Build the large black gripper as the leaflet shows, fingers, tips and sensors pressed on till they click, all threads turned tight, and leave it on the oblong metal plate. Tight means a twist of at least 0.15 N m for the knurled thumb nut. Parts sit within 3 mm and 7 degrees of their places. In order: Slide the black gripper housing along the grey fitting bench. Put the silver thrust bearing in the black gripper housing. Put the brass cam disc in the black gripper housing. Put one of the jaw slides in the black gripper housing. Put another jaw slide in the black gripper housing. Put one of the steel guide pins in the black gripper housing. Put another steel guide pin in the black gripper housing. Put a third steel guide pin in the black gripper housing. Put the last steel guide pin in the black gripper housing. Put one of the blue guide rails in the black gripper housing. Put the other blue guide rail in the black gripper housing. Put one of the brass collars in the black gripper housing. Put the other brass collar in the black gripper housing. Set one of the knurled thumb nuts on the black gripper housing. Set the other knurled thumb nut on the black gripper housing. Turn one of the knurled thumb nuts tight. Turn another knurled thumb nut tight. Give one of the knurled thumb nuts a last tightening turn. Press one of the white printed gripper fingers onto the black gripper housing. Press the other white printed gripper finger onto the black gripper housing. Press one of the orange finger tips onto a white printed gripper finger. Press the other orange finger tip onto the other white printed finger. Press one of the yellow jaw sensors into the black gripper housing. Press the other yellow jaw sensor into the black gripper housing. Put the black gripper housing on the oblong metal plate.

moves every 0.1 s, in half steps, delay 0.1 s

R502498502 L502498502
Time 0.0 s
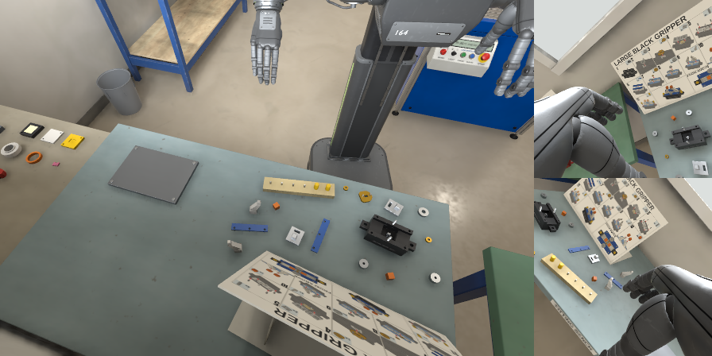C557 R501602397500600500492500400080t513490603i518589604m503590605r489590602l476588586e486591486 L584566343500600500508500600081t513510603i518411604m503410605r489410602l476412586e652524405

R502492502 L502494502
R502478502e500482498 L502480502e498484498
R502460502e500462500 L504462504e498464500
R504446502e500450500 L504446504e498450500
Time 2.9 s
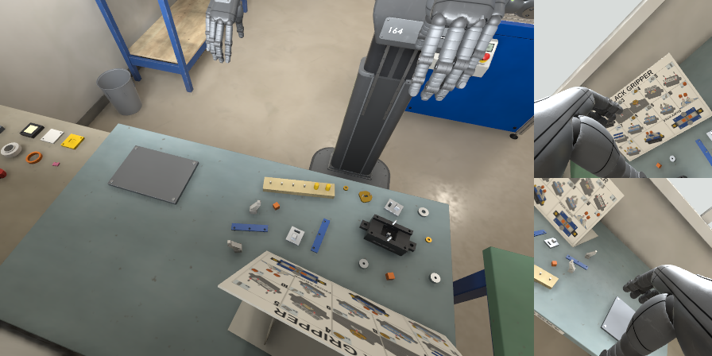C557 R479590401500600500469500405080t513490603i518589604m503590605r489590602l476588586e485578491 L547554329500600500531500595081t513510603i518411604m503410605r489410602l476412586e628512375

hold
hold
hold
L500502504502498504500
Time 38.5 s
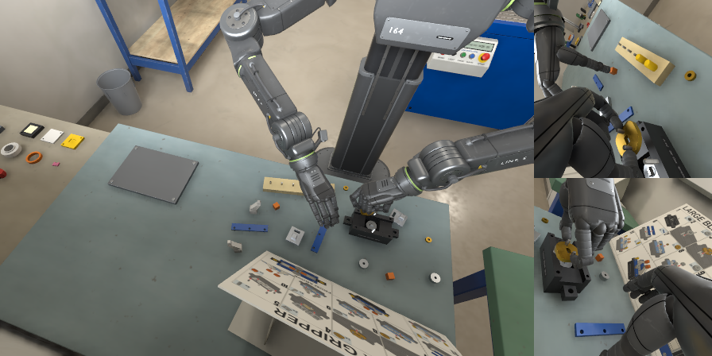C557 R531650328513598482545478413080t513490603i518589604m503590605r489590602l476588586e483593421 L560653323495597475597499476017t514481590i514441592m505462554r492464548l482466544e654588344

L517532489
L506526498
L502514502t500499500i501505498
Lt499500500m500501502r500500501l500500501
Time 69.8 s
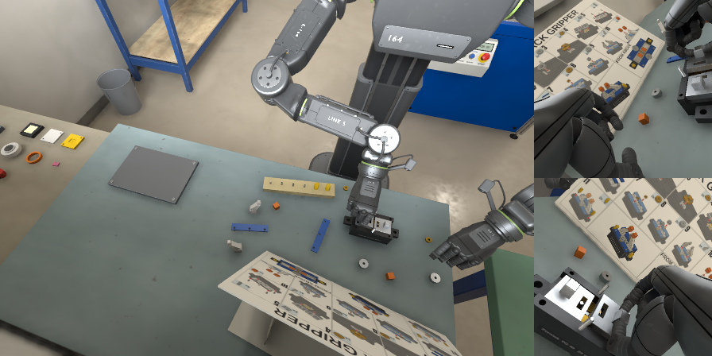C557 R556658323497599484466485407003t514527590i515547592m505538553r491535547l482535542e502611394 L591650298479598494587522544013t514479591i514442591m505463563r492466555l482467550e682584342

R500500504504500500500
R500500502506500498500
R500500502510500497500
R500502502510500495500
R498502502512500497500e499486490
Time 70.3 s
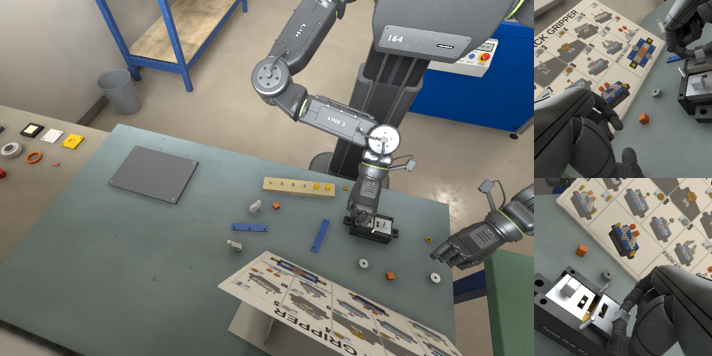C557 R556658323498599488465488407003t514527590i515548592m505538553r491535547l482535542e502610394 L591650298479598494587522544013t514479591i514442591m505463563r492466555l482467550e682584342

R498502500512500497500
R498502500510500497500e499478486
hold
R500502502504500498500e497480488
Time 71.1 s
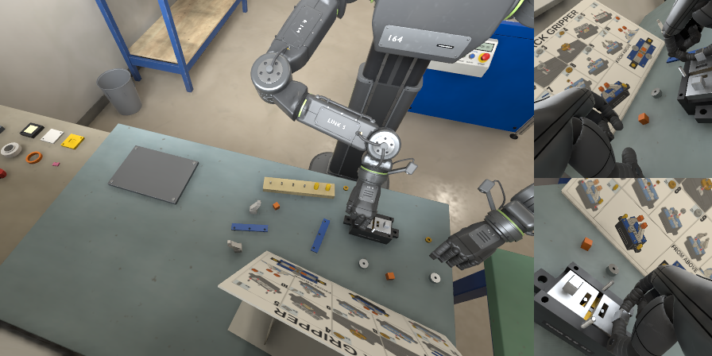C557 R556660323501600495465496406003t514527590i515548592m505538553r491535547l482535542e501605390 L591650298479598494587522544013t514479591i514442591m505463563r492466555l482467550e682584342

R498500502
hold
hold
Rt501506498i501494497r500501500
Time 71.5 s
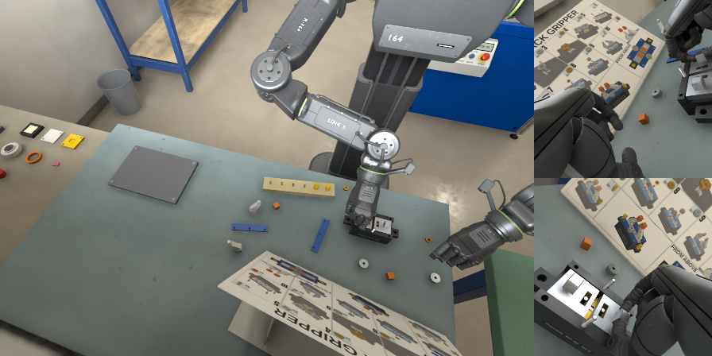C557 R555660323501600494465495406003t514527590i515548592m505538553r491535547l482535542e501604390 L591650299479598494587522544013t514479591i514442591m505463563r492466555l482467550e682584342

Rt500502499i500498499r500501500
Rt500499500i500501500r500499500
Rt500498500r500499500
Rt500498500i500502500
Rt500497500i500503500
Rt500495500i499507499m500500501r500500501l500500501
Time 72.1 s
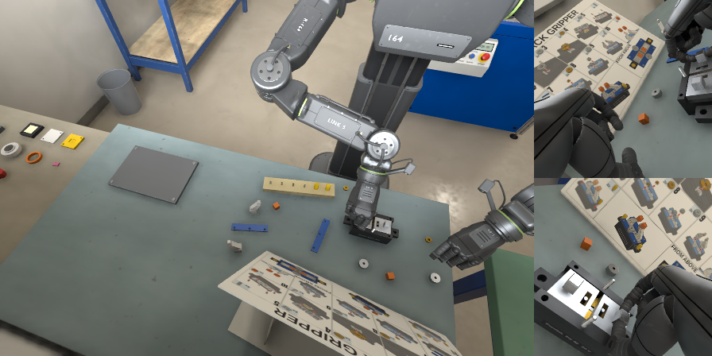C557 R555660323501600494465495406006t514525590i515549593m505538553r491535547l482535542e501604390 L591650298479598494587522544013t514479591i514442591m505463563r492466555l482467550e682584342

Rt500497500m500499505r500499503l501498502
Rt501500500m500500505r500499506l500499503
Rm500500505l501499505
R498498504500498500500m500500505l500499504
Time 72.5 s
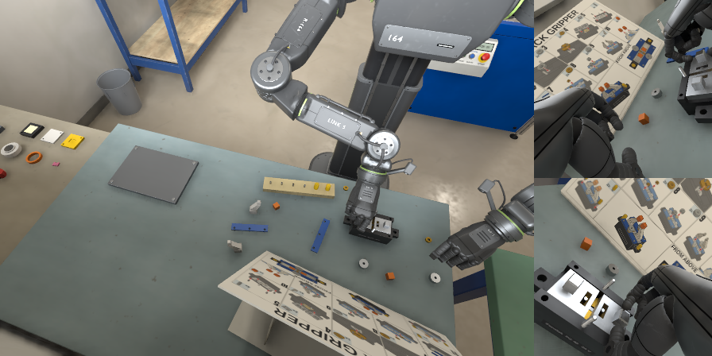C557 R555660323501600494465495406012t514522590i514556592m505537557r491534551l482534545e501604390 L591650298479598494587522544013t514479591i514442591m505463563r492466555l482467550e682584342

R489492509502492502500r500500502
R475488518502484502500r500500502l500499502
R458486529502480500500m500500501
R443486541502478500500m500500501r500500502
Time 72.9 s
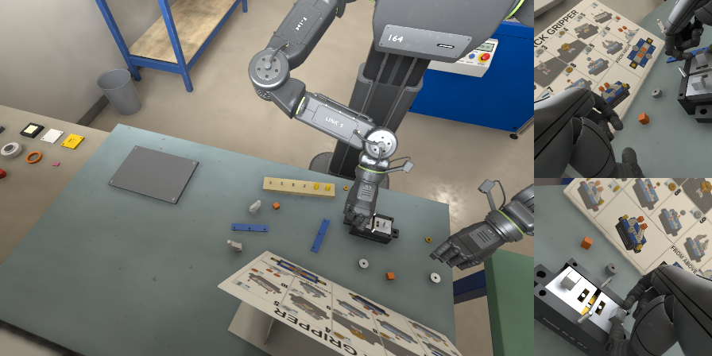C557 R553659324500600495471495405011t515523590i514556592m505537562r491534554l482532549e497602393 L591650298479598494587522544013t514479591i514442591m505463563r492466555l482467550e682584342

R424490554502478500500r500500501e427466568
R411492563504476500500t500502500i501497500
R401494570504476500500t500502499i501498499
R397496572504476500500t500502500i500498500
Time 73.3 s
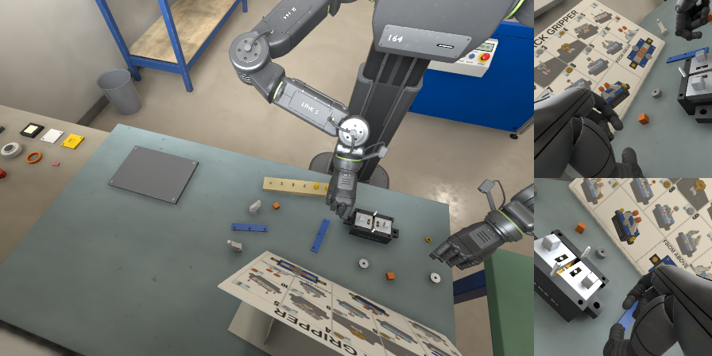C557 R540657333501600496484496401009t515524590i515555592m505537562r492534555l482532550e484596407 L591650299479598494587522544013t514479591i514442591m505463563r492466555l482467550e682584342

R397500572504478500500i500498499
R401504570504478502500t500504499i500496499m500500498r500500498l501501499
R413506561502478502500t500499500i500499500m500499500r500500501l500501501e465458587
R430508550502476502500t500502499i500497499m500500499r500500499l500501500
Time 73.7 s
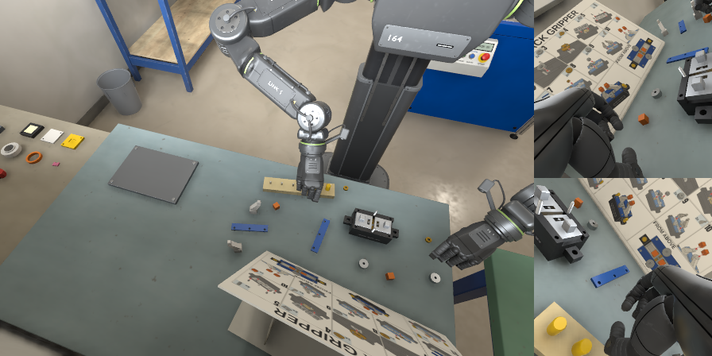C557 R523658345501600498497498400005t515526590i515552591m505537561r492534555l482533549e474590425 L591650299479598494587522544013t514479591i514442591m505463563r492466555l482467550e682584342

R447510536502476500500t500499501i500502501m500500501r500500501l500500501
R464512527504478500500
R479508516
R491504509502492502500
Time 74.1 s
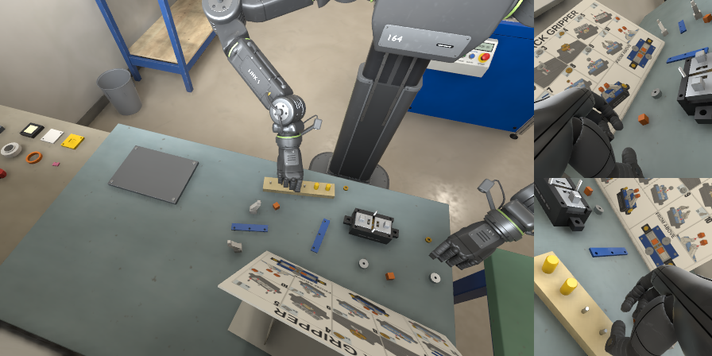C557 R514660351501600500511500401006t515526590i515553591m505536562r492534555l482533550e472586432 L591650299479598494587522544013t514479591i514442591m505463563r492466555l482467550e682584342

hold
hold
hold
hold
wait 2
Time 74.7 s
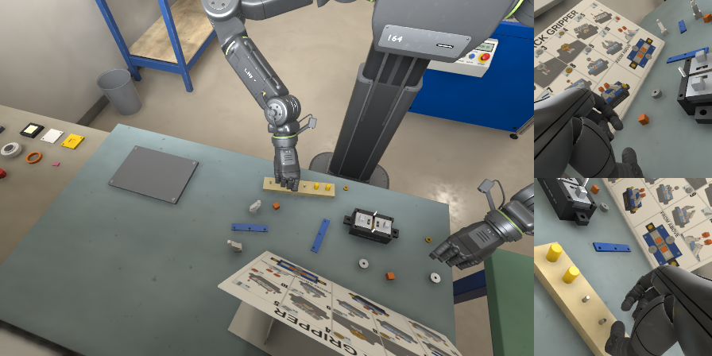C557 R513660351500600500513500401007t515526591i515554592m505536562r492534555l482533550e472585432 L591650299479598494587522544013t514479591i514442591m505463563r492466555l482467550e682584342

R504498502
hold
hold
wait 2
R506510504
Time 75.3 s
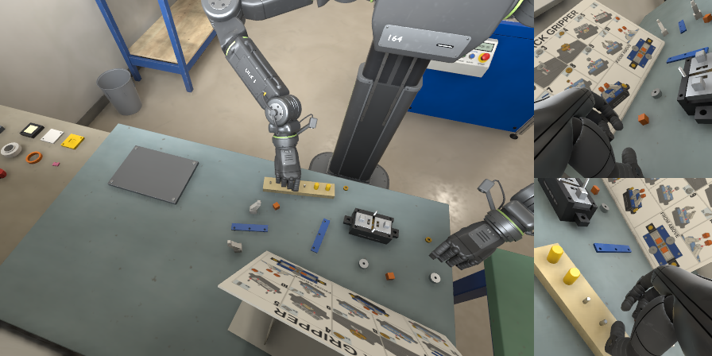C557 R514660351500600500513500401007t515526591i515554592m505536562r492534555l482533550e472585432 L591650299479598494587522544013t514479591i514442591m505463563r492466555l482467550e682584342

R512520503
R512524503
R508520503
R504514502
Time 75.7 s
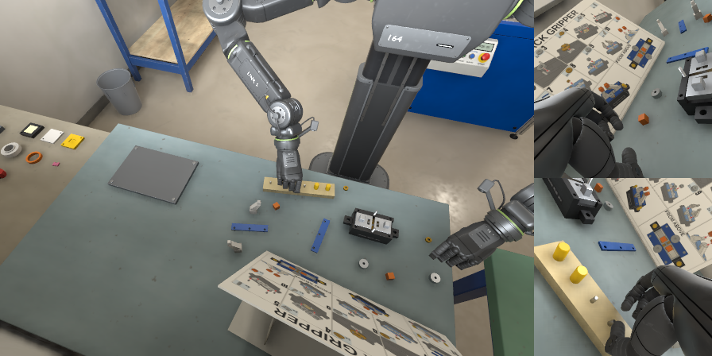C557 R515663351500600500513500401007t515526591i515554592m505536562r492534555l482533550e473587431 L591650299479598494587522544013t514479591i514442591m505463563r492466555l482467550e682584342

R502510502
hold
hold
hold
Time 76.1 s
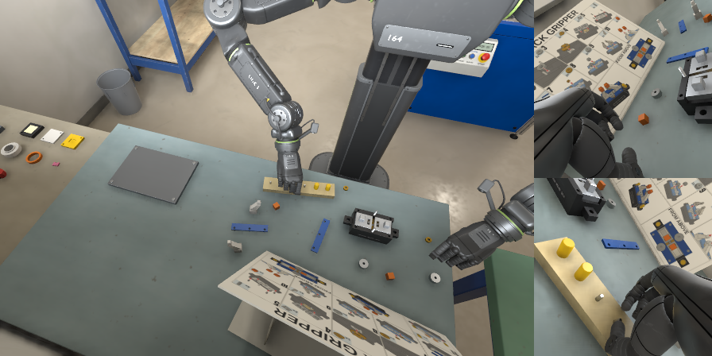C557 R515665351500600500513500401007t515526591i515554592m505536562r492534555l482533550e473588430 L591650299479598494587522544013t514479591i514442591m505463563r492466555l482467550e682584342

hold
Rt500505500i500495500
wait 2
Rt500503500i501495500
Ri501495500
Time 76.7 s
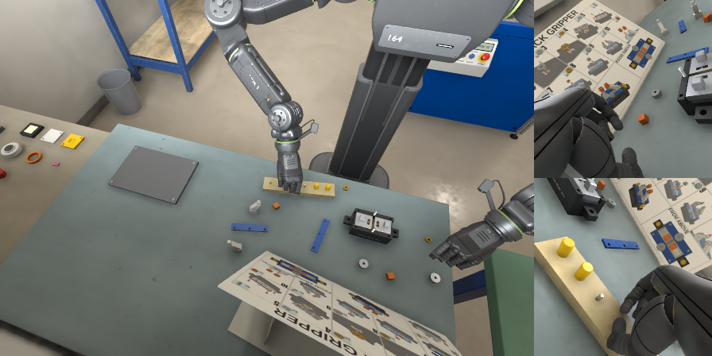C557 R515665351500600500513500401000t515530591i515549592m505536562r492534555l482533550e473588430 L591650299479598494587522544013t514479591i514442591m505463563r492466555l482467550e682584342

Rt499500500i501495500
Rt500499499i500499499
Rt500502498i500498498m500500499r500500499l500500499
Rt501505498i501496498m500500497r500500497l501500498
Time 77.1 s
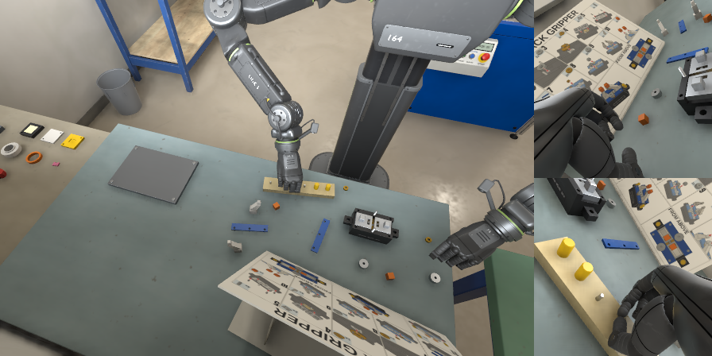C557 R515665351500600500513500401000t515530590i516545591m505536562r492534555l482533550e473588430 L591650299479598494587522544013t514479591i514442591m505463563r492466555l482467550e682584342

Rt501506498
Ri501496498m500500497l501500498
Ri500495497m500500497r500500498l500500498
Rr500500498
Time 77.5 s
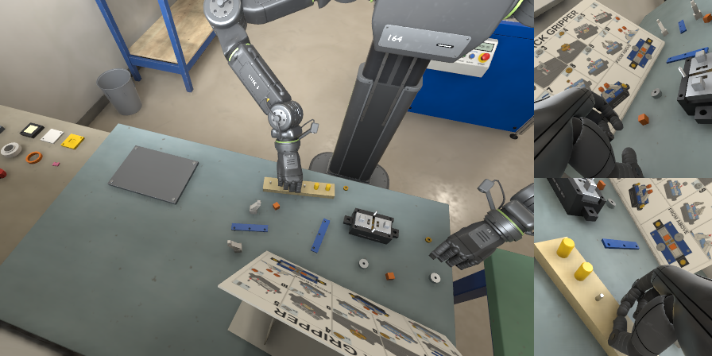C557 R515665351500600500513500401000t515532590i517544592m505537559r492534553l483533548e473588430 L591650299479598494587522544013t514479591i514442591m505463563r492466555l482467550e682584342

Rm500500497r500500498l500500498
hold
Rm500500498r500500498l501501498
R500498502m500500498r500500498
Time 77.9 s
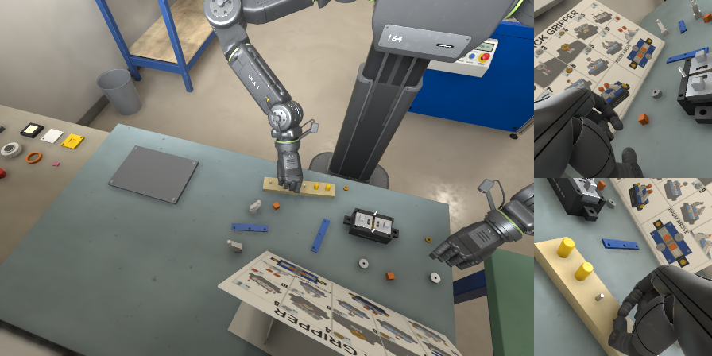C557 R515665351500600500513500401000t515531590i516544592m505537555r492533550l482533545e473588430 L591650299479598494587522544013t514479591i514442591m505463563r492466555l482467550e682584342

R502490502
R502480502m500501498r500501498l500500499
R504470500498498500500
R508464497498494500500
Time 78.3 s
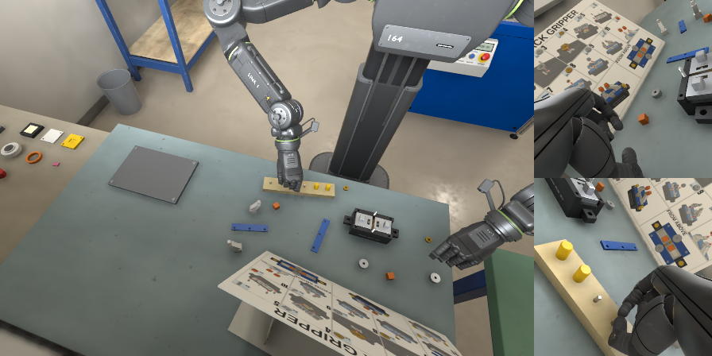C557 R515662351500600500513500401000t515531591i516544592m506537553r492534548l482534544e473587431 L591650299479598494587522544013t514479591i514442591m505463563r492466555l482467550e682584342

R525466488500486500500
R544474476500476500500
R569480462500470498500e513496435
R587486453500468498500
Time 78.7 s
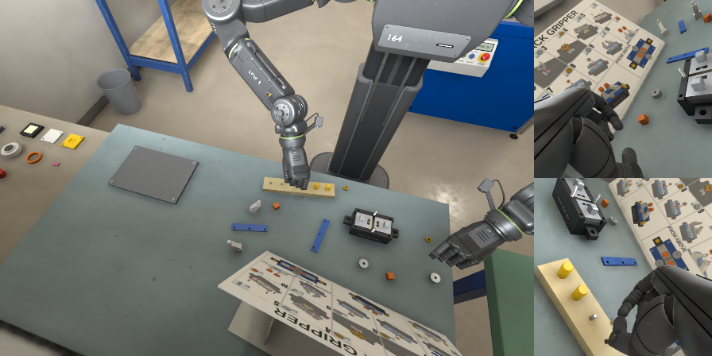C557 R522658348500600500525500403000t515531591i516544592m506538553r492534548l482534544e473586426 L591650299479598494587522544013t514479591i514442591m505463563r492466555l482467550e682584342

R600488444500468500500
R608490441500468500500
R608492441500466500500
R604494444498466500500
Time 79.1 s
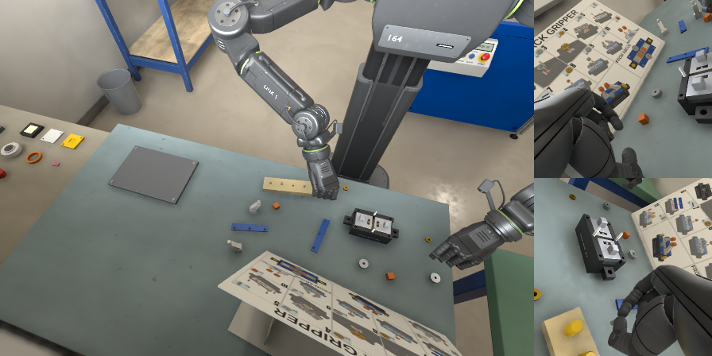C557 R539656338500600500543500410000t515531591i516544592m506538553r492534548l482534544e479587410 L591650298479598494587522544013t514479591i514442591m505463563r492466555l482467550e682584342

R591494453498466500500e547494414
R575496460498468498500
R556496470498468498500
R540496479498470498500
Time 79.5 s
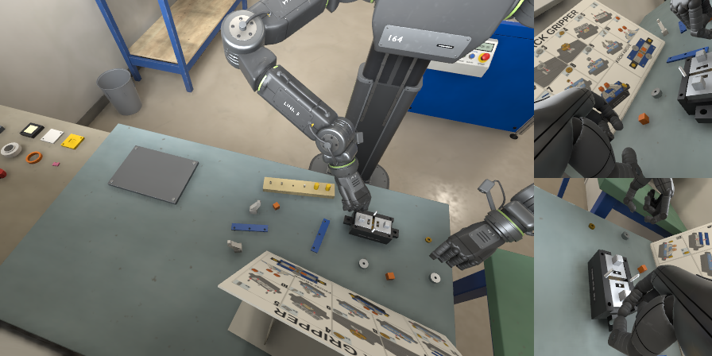C557 R553656330500600500560500420000t515531591i516544592m506538553r492534548l482534544e487586397 L591650298479598494587522544013t514479591i514442591m505463563r492466555l482467550e682584342

R525498488498478500500
hold
R504498500500496500500
hold
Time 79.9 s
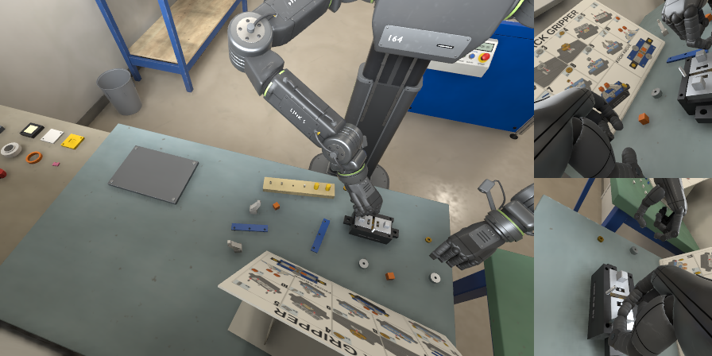C557 R556655328500600499567499426000t515531591i516544592m506538553r492534548l482534544e489585394 L591650298479598494587522544013t514479591i514442591m505463563r492466555l482467550e682584342

hold
R500500504
hold
R498500504
hold
R498502504
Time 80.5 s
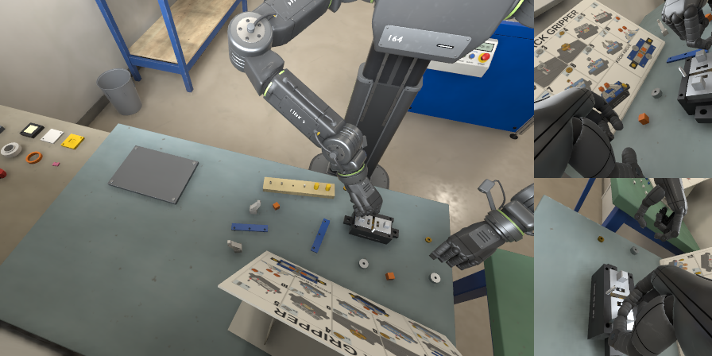C557 R556656329501600500567499426000t515531591i516544592m506538553r492534548l482534544e489585394 L591650298479598494587522544013t514479591i514442591m505463563r492466555l482467550e682584342

R498504504
hold
R500504502
R500504502
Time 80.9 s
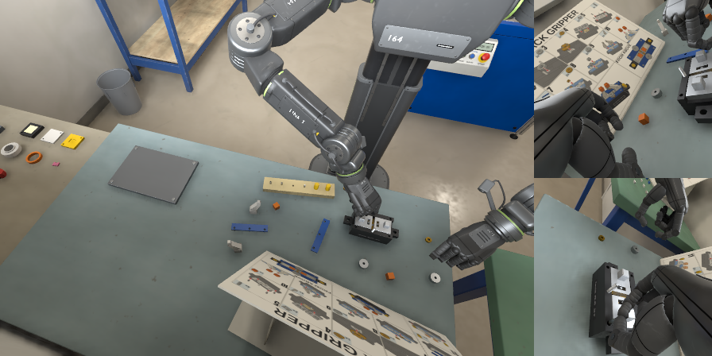C557 R555656329501600500567499426000t515531591i516544592m506538553r492534548l482534544e489585394 L591650299479598494587522544013t514479591i514442591m505463563r492466555l482467550e682584342

R500504502
hold
hold
hold
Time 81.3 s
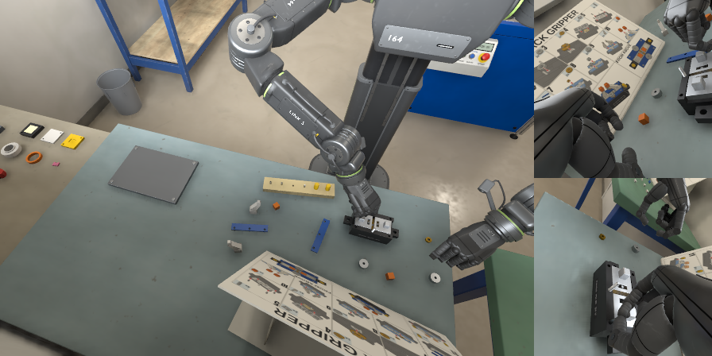C557 R555657329501600500567499426000t515531591i516544592m506538553r492534548l482534544e489586394 L591650299479598494587522544013t514479591i514442591m505463563r492466555l482467550e682584342

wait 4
Rt499505498r500501499l500501499
hold
hold
R500502504
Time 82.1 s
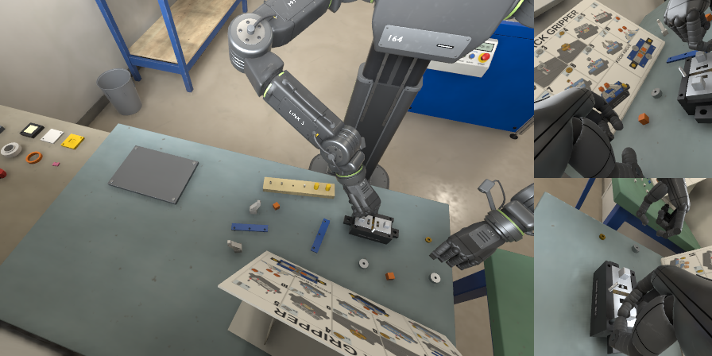C557 R555657329501600500567499426000t514532591i516544592m506538553r492535547l482535543e489586394 L591650299479598494587522544013t514479591i514442591m505463563r492466555l482467550e682584342

R500506504t501504498i501496498r500501500
Rt500501499i500499499
Rt500499500i500501500r500499500
Rt500498500i500502500r500499500
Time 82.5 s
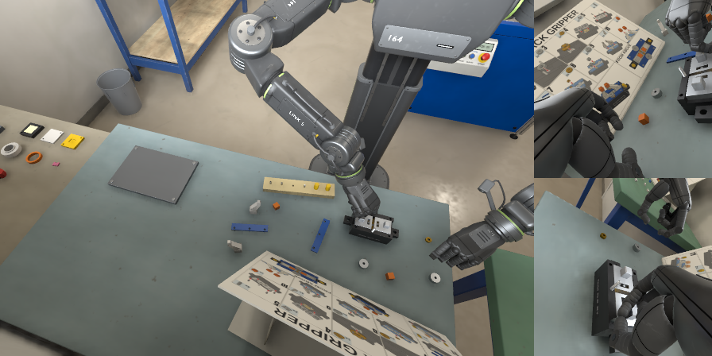C557 R555658329501600500567499426000t514531591i516544591m506538553r492536547l482535543e489586394 L591650298479598494587522544013t514479591i514442591m505463563r492466555l482467550e682584342

Rt500497500i500502500
Rt500494500i499507500m500499504r500500503l500500502
Rt501496500m500500505r500499503l500499503
Rt501498500m500500506r500499506l500498505
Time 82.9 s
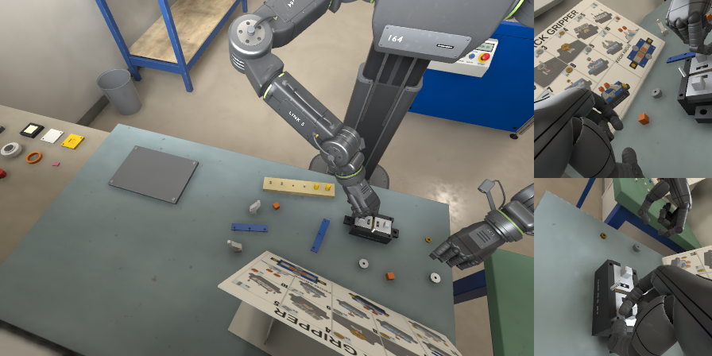C557 R555658329501600500567499426004t514527591i515550591m506537556r492534549l482534544e489586394 L591650299479598494587522544013t514479591i514442591m505463563r492466555l482467550e682584342

R498498504m500500505l500499503
R487496511500502500500m500499504l500500503
R473492518r499500503l500500503
R456494530500504500500m500500502
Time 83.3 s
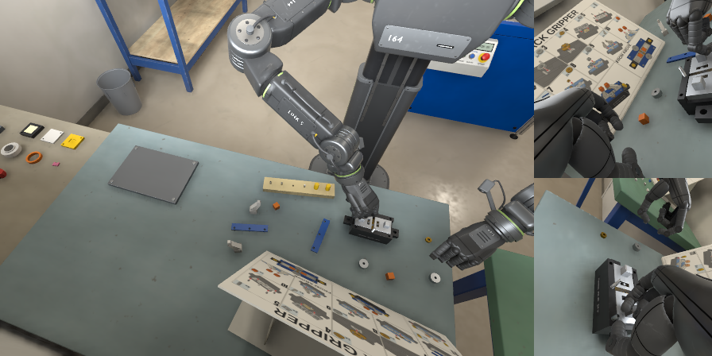C557 R553657330501600500567499425005t515526591i515552592m506536561r492534554l482533549e487586396 L591650298479598494587522544013t514479591i514442591m505463563r492466555l482467550e682584342

R443496539500504500500
R426500550500504500500
R414502557500504500500t500499500i500501500e456480572
R405504562502506500500
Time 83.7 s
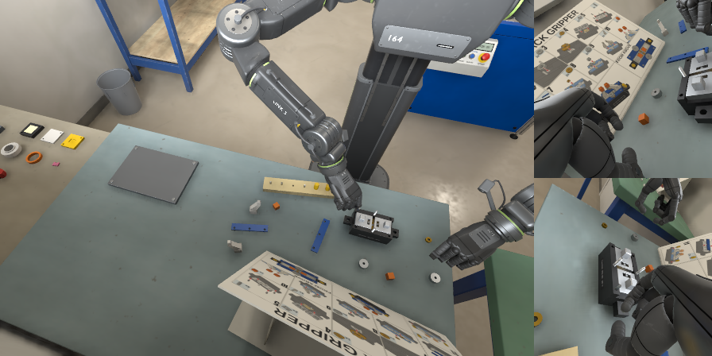C557 R542657337500600499565499424005t515526591i515552592m506537562r491534556l482533550e480584406 L591650299479598494587522544013t514479591i514442591m505463563r492466555l482467550e682584342

R405504562
R416506557502504500500
R432506548500504500500
R451508536500504502500
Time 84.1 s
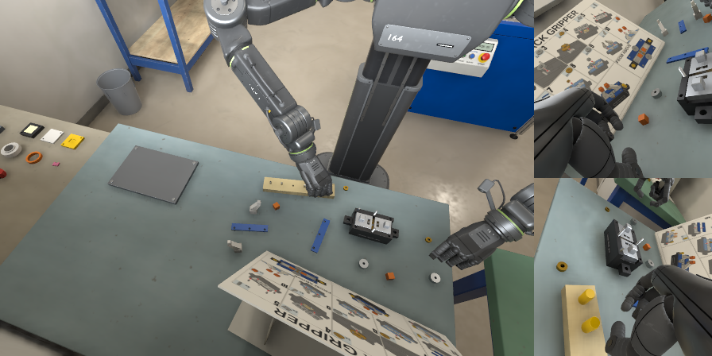C557 R527658346501600500563499422007t515526591i515553592m506537562r491534556l482533550e474581419 L591650299479598494587522544013t514479591i514442591m505463563r492466555l482467550e682584342

R466510525500506502500
R479508516
hold
hold
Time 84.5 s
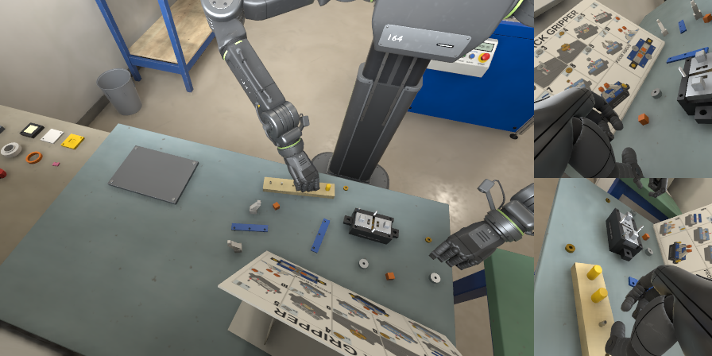C557 R522660349500600500561500420007t515526591i515553592m506537562r491534556l482533550e473581424 L591650299479598494587522544013t514479591i514442591m505463563r492466555l482467550e682584342

hold
hold
R506510506
R511520507
R511524507
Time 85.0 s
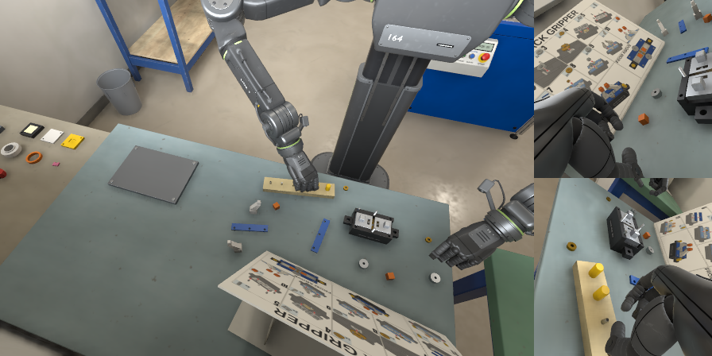C557 R522661350500600500561500420007t515526591i515553592m506537562r491534556l482533550e473582423 L591650299479598494587522544013t514479591i514442591m505463563r492466555l482467550e682584342

R506520506
R502514504
R502510502
hold
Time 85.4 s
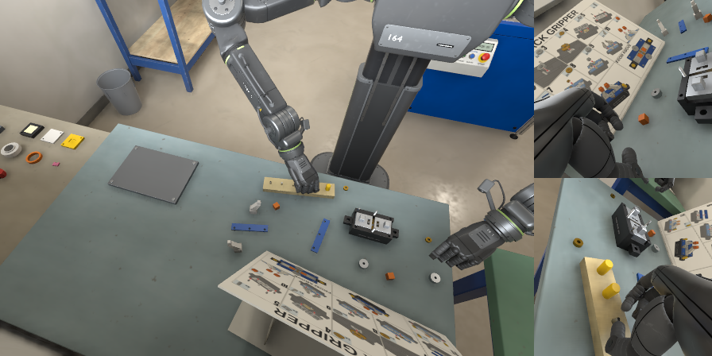C557 R523664350500600500561500420007t515526591i515553592m506537562r491534556l482533550e474583423 L591650299479598494587522544013t514479591i514442591m505463563r492466555l482467550e682584342

R502502502
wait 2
Rt500505500i500495500
hold
Ri501495500
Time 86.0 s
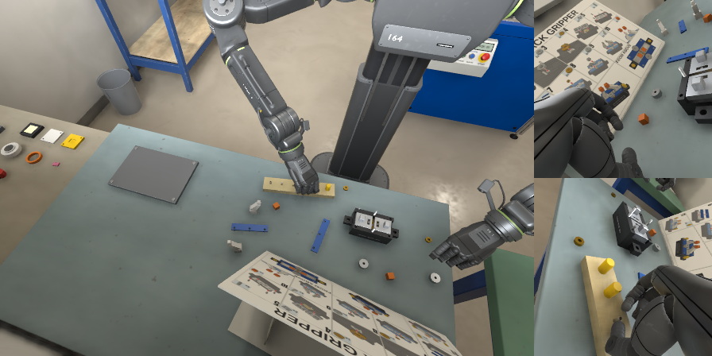C557 R523665350500600500561500420003t515528591i515551592m506537562r491534556l482533550e474584423 L591650299479598494587522544013t514479591i514442591m505463563r492466555l482467550e682584342

Rt500503500i501495500
Ri501495500
Rt500503500i500495500
Rt500504500
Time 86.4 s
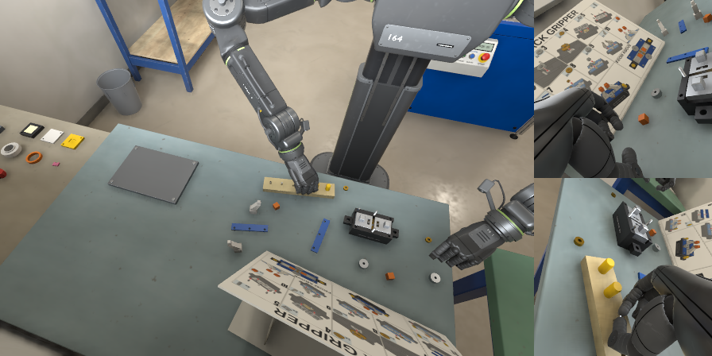C557 R523665350500600500561500420000t515531591i516545592m506537562r491534556l482533550e474584423 L591650299479598494587522544013t514479591i514442591m505463563r492466555l482467550e682584342

Rt500501498i500498498
Rt501503497i501496497m500500498r500500498l501500498
Rm500500497
Rt501505498i501495498r500500497
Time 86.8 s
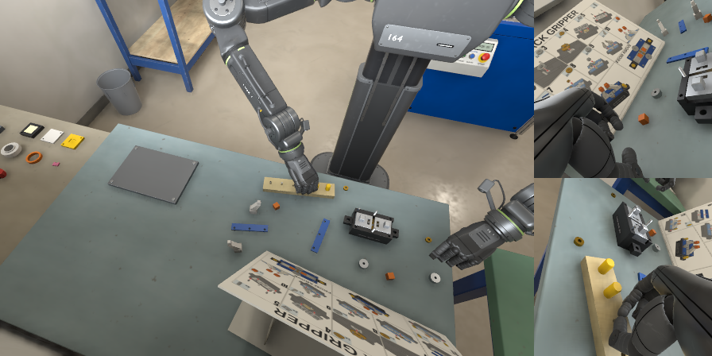C557 R523665350500600500561500420000t515531590i516544591m506537561r491534555l482533549e474584423 L591650299479598494587522544013t514479591i514442591m505463563r492466555l482467550e682584342

Rt501506498m500500497l501500498
Rr500500498
Ri501495497m500500497r500500498l500500498
hold
Rm500500497r500500498l500500498
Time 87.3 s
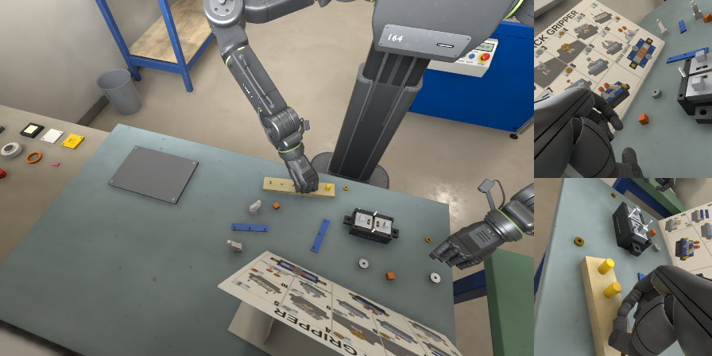C557 R523665350500600500561500420000t515531591i516544592m506537557r491533551l482533546e474583423 L591650299479598494587522544013t514479591i514442591m505463563r492466555l482467550e682584342

R502498502
R502490502m500500498r500501498l500501498
R502478502
R506466500500502500500m500501498r500501498
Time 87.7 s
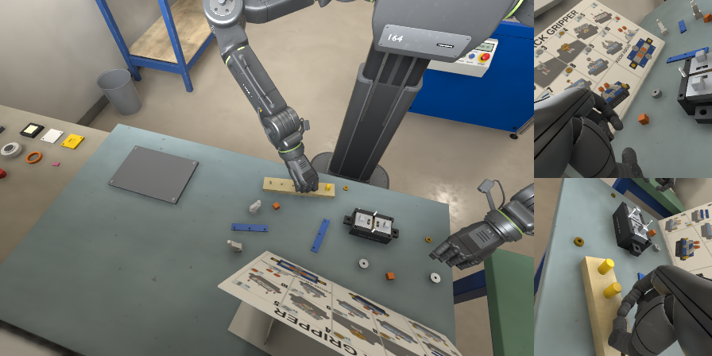C557 R523664350500600500561500420000t515531591i516544592m506537554r492534549l482534544e473583423 L591650299479598494587522544013t514479591i514442591m505463563r492466555l482467550e682584342

R512458497500504500500
R531454490500510500500
R553454480500516500500r500501499l500501499e508496469
R580454466500518500500e518502442
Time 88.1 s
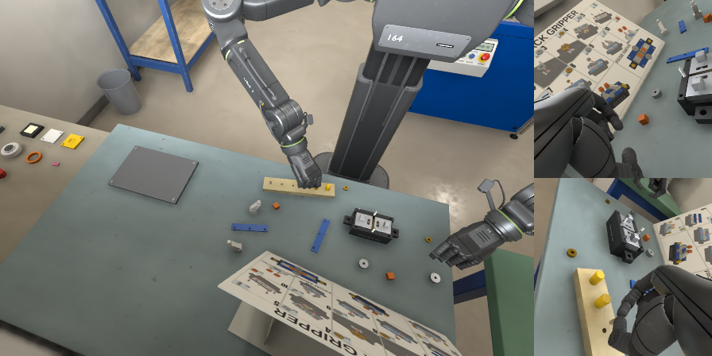C557 R526657349500600500558500418000t515531591i516544592m506538553r492534548l482534544e474582422 L591650299479598494587522544013t514479591i514442591m505463563r492466555l482467550e682584342

R599458454500520500500
R612464445500520498500
R618472441500520498500
R622480438498520500500
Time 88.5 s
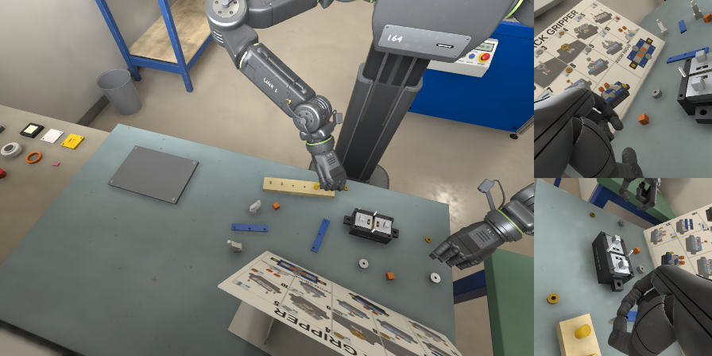C557 R542651341500600501548501412000t515532591i516544592m506538553r492535547l481535543e480584408 L591650299479598494587522544013t514479591i514442591m505463563r492466555l482467550e682584342

R621486436498520500500e580530389
R621496436498522500500e588530395
R615504437498520498500e597530402
R598516444498520498500
